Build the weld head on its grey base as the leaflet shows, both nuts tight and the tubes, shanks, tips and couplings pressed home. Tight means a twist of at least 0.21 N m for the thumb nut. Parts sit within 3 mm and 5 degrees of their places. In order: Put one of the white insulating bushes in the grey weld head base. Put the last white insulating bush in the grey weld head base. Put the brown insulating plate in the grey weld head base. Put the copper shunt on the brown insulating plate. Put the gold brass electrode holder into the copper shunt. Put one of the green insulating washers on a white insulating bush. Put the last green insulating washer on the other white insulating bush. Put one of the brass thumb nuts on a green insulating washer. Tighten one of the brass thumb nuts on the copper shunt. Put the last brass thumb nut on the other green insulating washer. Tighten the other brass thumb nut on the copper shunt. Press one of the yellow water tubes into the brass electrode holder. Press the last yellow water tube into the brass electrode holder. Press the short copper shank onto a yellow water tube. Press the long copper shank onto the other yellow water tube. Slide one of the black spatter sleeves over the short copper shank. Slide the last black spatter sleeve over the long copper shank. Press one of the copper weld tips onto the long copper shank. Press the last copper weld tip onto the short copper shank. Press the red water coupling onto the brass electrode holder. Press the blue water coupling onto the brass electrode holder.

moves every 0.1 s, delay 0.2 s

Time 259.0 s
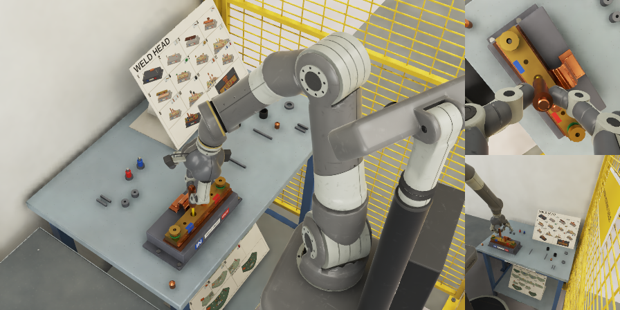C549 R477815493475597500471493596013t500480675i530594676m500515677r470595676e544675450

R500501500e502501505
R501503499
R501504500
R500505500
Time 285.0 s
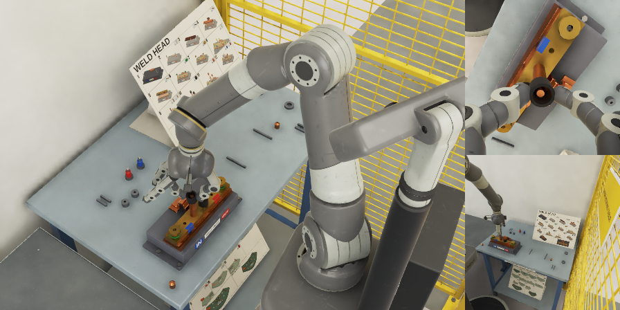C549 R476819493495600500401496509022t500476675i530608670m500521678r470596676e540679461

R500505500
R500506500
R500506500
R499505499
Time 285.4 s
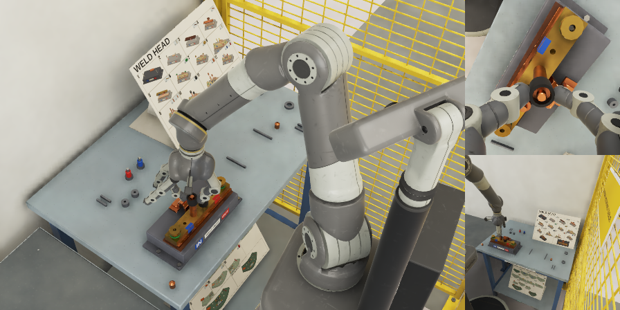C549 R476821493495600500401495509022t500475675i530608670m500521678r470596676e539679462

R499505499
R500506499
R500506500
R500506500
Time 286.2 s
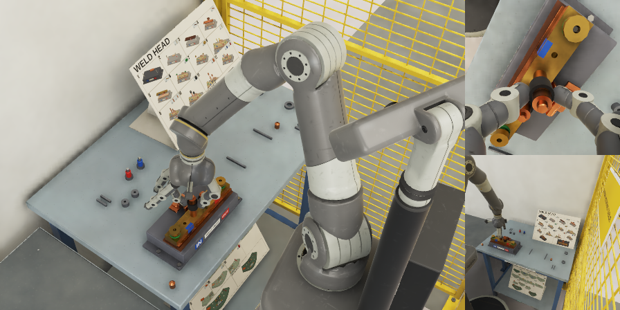C549 R476826493495600500401495509022t500475676i530608670m500520678r470596676e536681466

R500506500
R500506500
R500505499
R499505499
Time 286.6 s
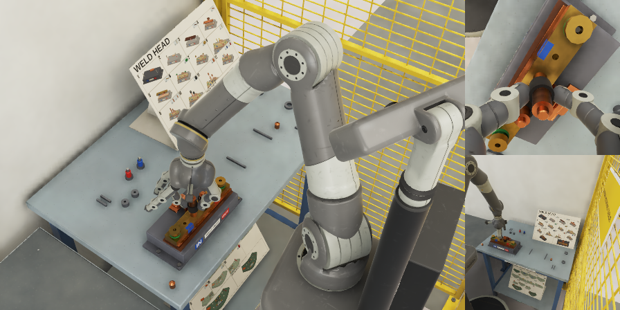C549 R476829493495600500401495509022t500475676i530608670m500520678r470596676e535682468

R499506499
R500506500
R500505500
R500505499
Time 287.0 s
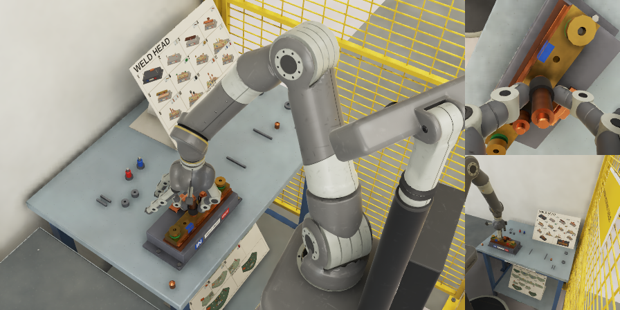C549 R476831493495600500401495509022t500475676i530608670m500520678r470596676e534683469

R500505499
R499505500
hold
R500501499
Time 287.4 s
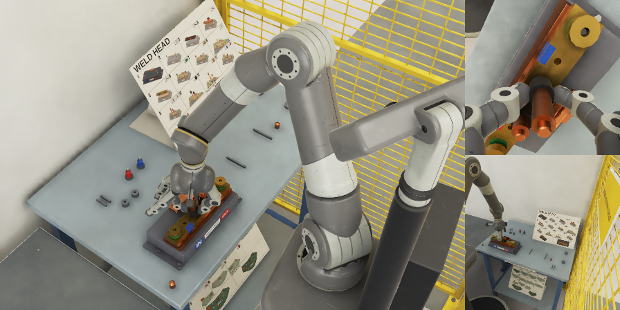C549 R476833493495600500401495509022t500475676i530608670m500520678r470596676e532684470

hold
hold
Rt500507498m500490497
R500501500t500503499m500497499
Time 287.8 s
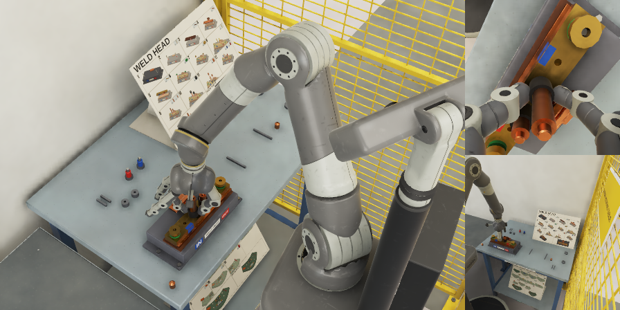C549 R476833493495600500401495509022t500475676i530608670m500520678r470596676e532684470

Rt500499500m500501500
R499500499t500498500m500502500
R499499499t500496500m500503500
R500497500t500496500m500504500
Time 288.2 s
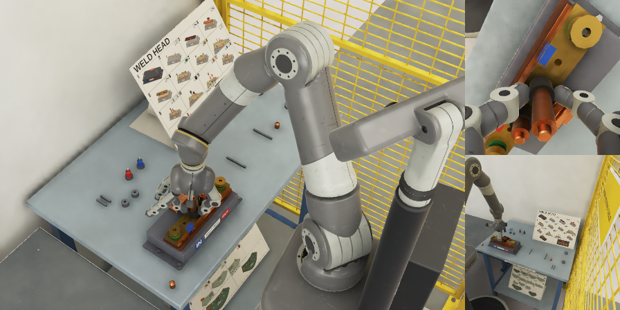C549 R476834493495600500401495509025t500474676i530608670m500522678r470596676e532684471

R500492501t500495500i500508494m500506500r500514493
R500486500t500498500i500511491r500520489
R500476500i500509493r500520488
R501467500r500515490
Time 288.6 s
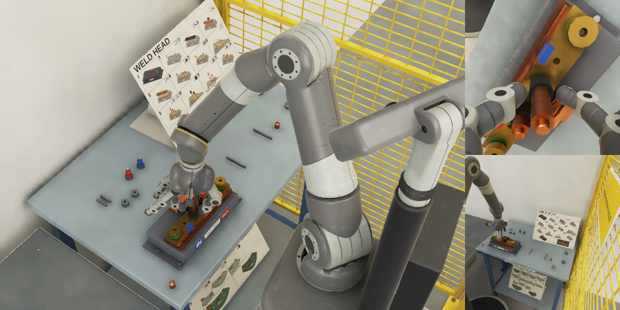C549 R476829493495600500401495509036t500469676i530613667m500528678r470610668e534683468

R500459498r500511491
R498456493500502500500i500505496
R493466477499506499500i500512490r500504496
R489480461499510498500r500505496
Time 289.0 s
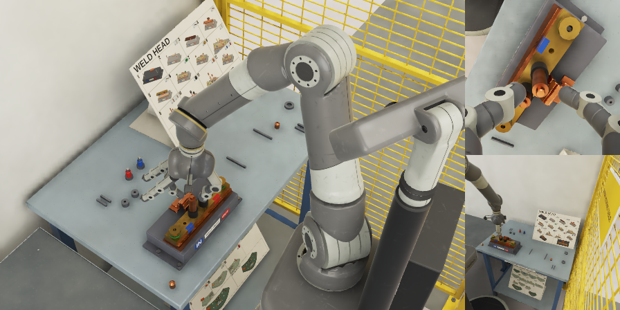C549 R475813492495600501401495510036t500469676i530614666m500528678r470621661e542676455

R487495453499512498500i500509492
R487506452499513498500i500503497
R488516455499512498500r500501499
R488525459499510499500
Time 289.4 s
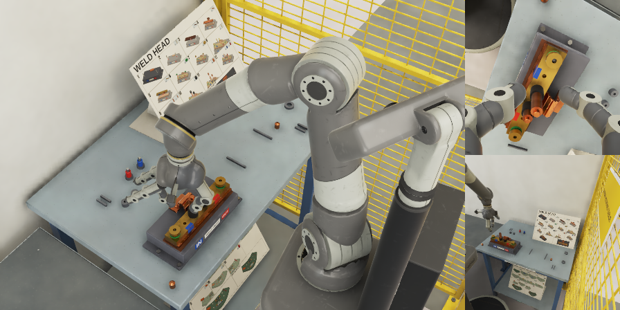C549 R470809472497600501404497528036t500469676i530624657m500529678r470625657e541674445

R490533464499509499500e475509520
R491538470499508499500e468513523
R493543476500506500500e463516520
R495545481500505501500e460518515
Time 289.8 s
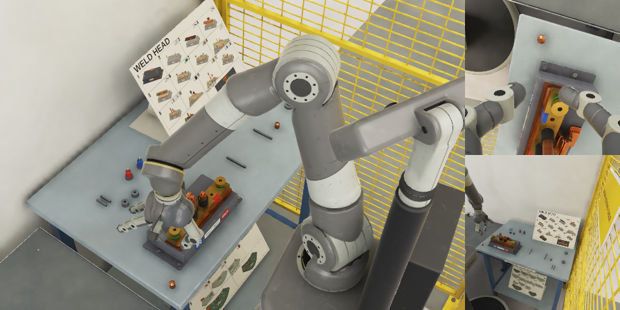C549 R465825455500600500410500543036t500469676i530625657m500529678r470625657e529679453

R497542488e463518510
R499535494500501501500
R500526498
R500517500
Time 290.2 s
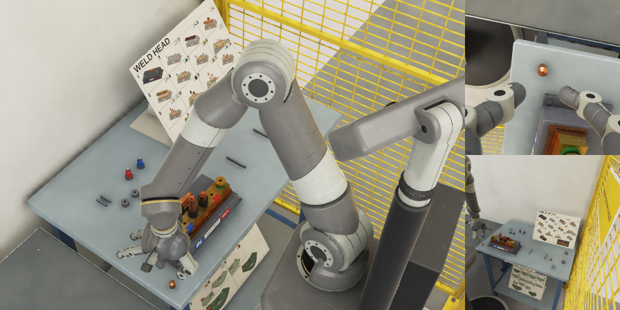C549 R464842450500600500411500546036t500469676i530625657m500529678r470625657e512687458

R500508500
hold
R500499500500500500500
hold
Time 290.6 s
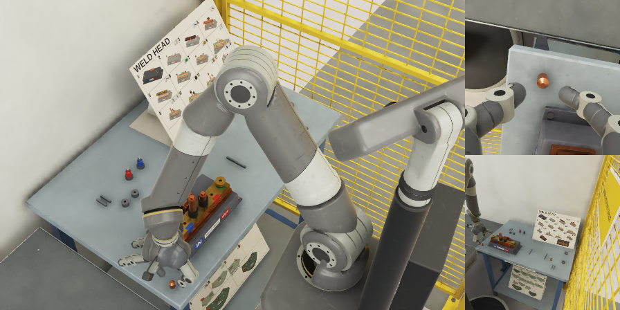C549 R464846450500600500411500546036t500469676i530625657m500529678r470625657e508689458

R500500501
hold
hold
R501504500t500501500m500498500
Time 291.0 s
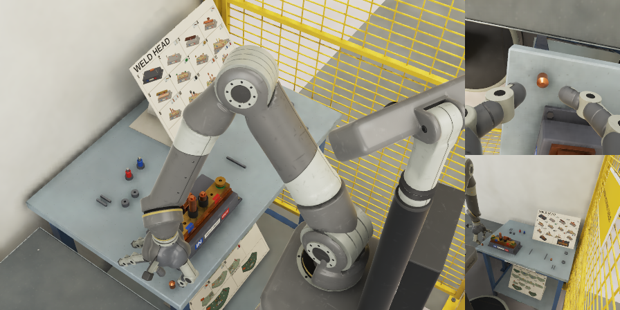C549 R464846450500600500411500546036t500469676i530625657m500529678r470625657e508689459

R501509500t500505499i500497503m500493498r500497502
R500516500t500501500i500500501m500498500r500499500
R500519500t500505499i500497503m500493498r500497502
R500515500t500501500i500501499m500499500r500502498
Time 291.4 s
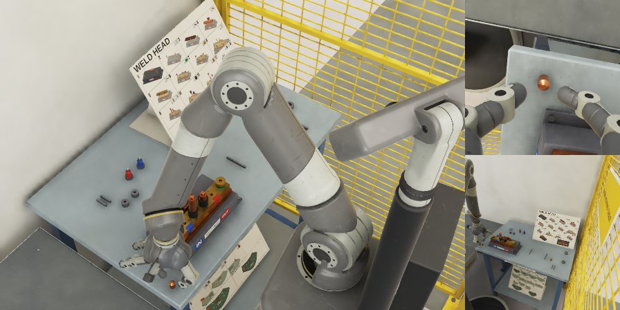C549 R464850450500600500411500546030t500472675i530624658m500524677r470622659e505692459

R500508500t500505499i500499501m500494498r500499502
Rt500499500i500502498m500503501r500502498
Rt500499501i500502498
Rt500498501
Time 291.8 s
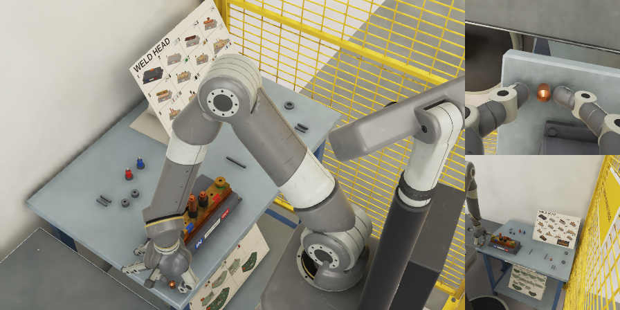C549 R464855450500600500411500546024t500474675i530623659m500521676r470623658e501694458

Ri500503497m500502501r500502499
Rt500504500i500503498m500497501
Rt500505500
Rt500505500m500495500
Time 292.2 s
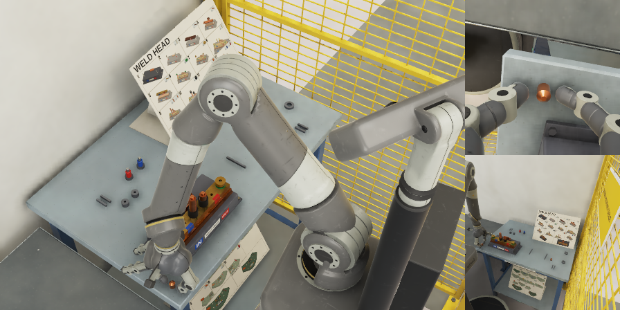C549 R464855450500600500411500546029t500473676i530623659m500525678r470626656e501694458

Rt500505500m500494500
Rt500505500m500494500
Rt500505500m500495500
Rt500505500m500494500
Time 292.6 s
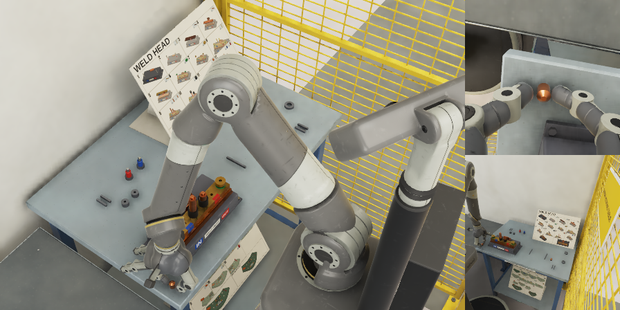C549 R464855450500600500411500546017t500478676i530624657m500519678r470625657e501694458

Rt500501500m500499500
Rt500508497i500497503m500486494r500498502
Rt500516493i500493506m500474487r500494505
R500499500t500523489i500493506m500465480r500491508
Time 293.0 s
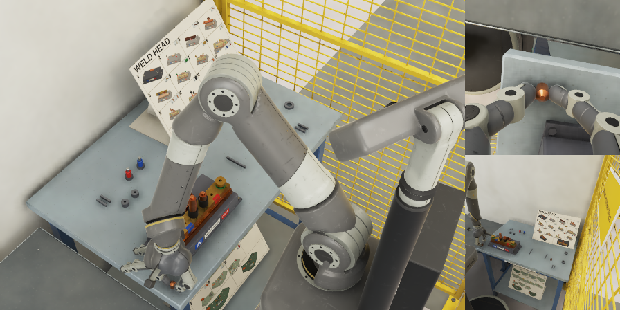C549 R464855450500600500411500546013t500481676i530624657m500516679r470625657e501694458

R500493500i500492506m500467482r500491507
R500484501i500492506m500466482r500492506
R501474501i500492506r500492506
R501466503i500492505r500492505
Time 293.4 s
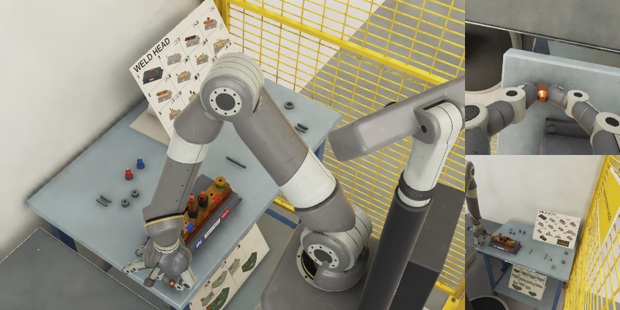C549 R464851450500600500411500546009t500483675i530615664m500515677r470615665e504692458

R502458506i500492505r500492505
R503452510i500492505
R505451516500501500500i500492505r500493504
R506453520500501501500i500492505r500494503
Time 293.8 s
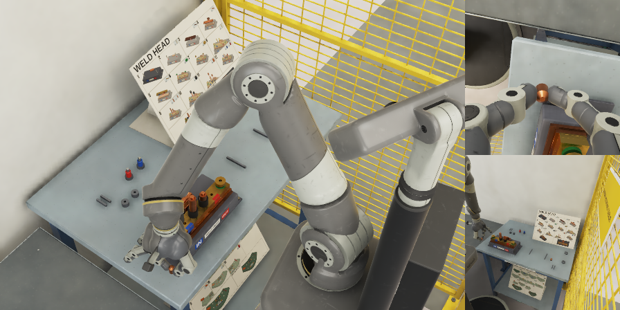C549 R465833453499600501411499546009t500483675i530606671m500515677r470606671e521682456

R507456526500500501500
R508460532r500496502
R510466538500500501500i500499500r500496502
R512474543
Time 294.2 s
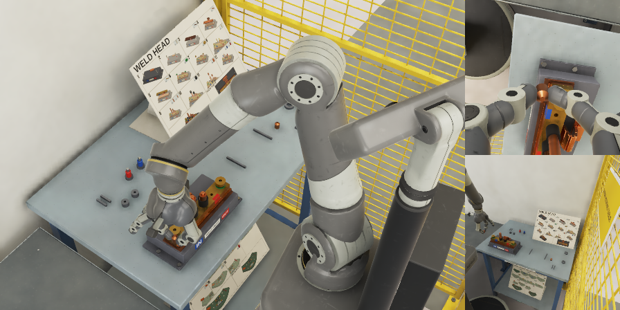C549 R468813464497600501412497547009t500483675i530598675m500515677r470600674e538675446

R514485547501500501500
R514496548501500501500i500498501r500498501
R512508540501500501500
R509517530501500501500
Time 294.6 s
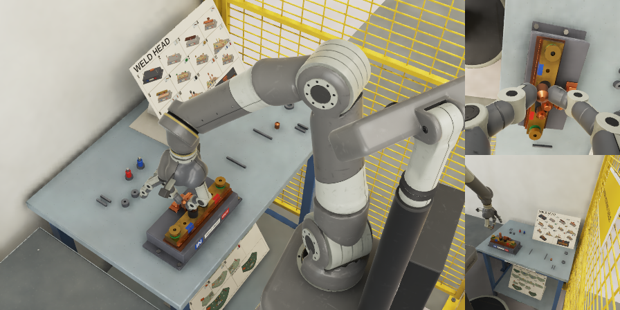C549 R474806484495600502412494546009t500483675i530598675m500515677r470597676e544674445

R505518516e497505520
R502515505e498504514
R501509500e498502506
Re499500501
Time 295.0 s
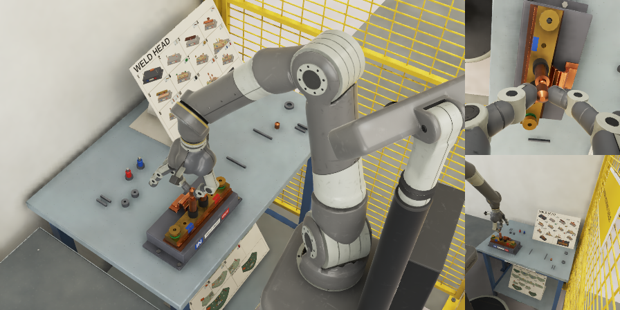C549 R477813493494600502412494546009t500483675i530596676m500515677r470596676e542676453

hold
hold
hold
R498500501500500499500
R497501502500500497500
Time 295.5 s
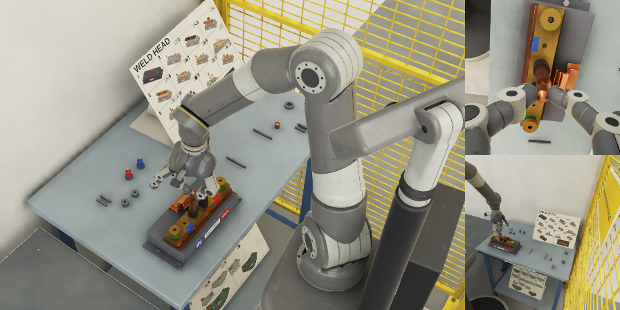C549 R477814492494600503412493546009t500483675i530596676m500515677r470596676e542676454

hold
R499501501
R500502499
R500504500
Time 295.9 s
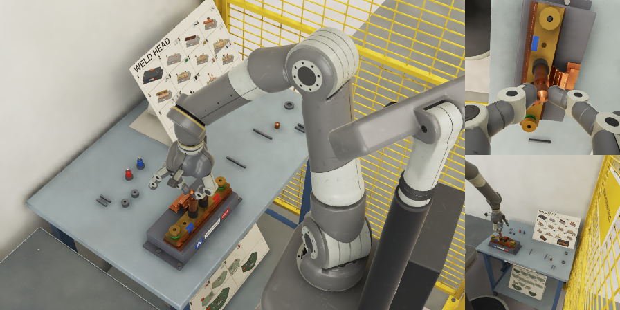C549 R476814493497600503411496546009t500483675i530596676m500515677r470596676e540677456

R500505500
R500504500
R500505500
R500506500
